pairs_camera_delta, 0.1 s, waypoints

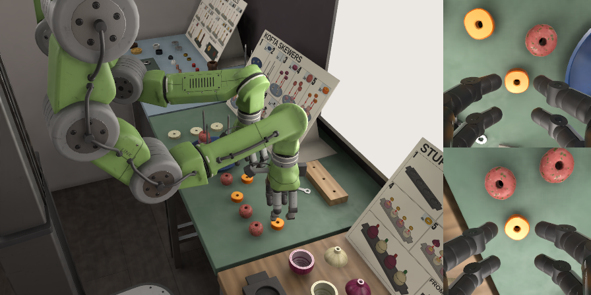R 142 149 1026, 1 81 59, -9 -59 80, 34, tips 19 -25 147, 18 25 147, -18 25 147, -18 -25 146. L 72 45 1169, 1 80 60, -58 -48 66, 29, tips 18 22 146, 18 -23 147, -18 -23 147, -18 23 147. Base. Camera 795, -1 -80 -59

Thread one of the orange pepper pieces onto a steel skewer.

R: position x=+0 y=+0 z=+0 rotation rx=+0.0 ry=-0.2 rz=-0.1 index index_x=+0 index_y=+0 index_z=+0 middle middle_x=+0 middle_y=+0 middle_z=+0 ring ring_x=+0 ring_y=-1 ring_z=+0 | L: position x=+0 y=+12 z=+10 rotation rx=+0.0 ry=-0.1 rz=+0.0 grip=+1 thumb thumb_x=+0 thumb_y=+0 thumb_z=+0 index index_x=+0 index_y=+1 index_z=+0 middle middle_x=+0 middle_y=+0 middle_z=+0 ring ring_x=+0 ring_y=+0 ring_z=+0 | base forward=+0 left=+0 turn_left=+0.0
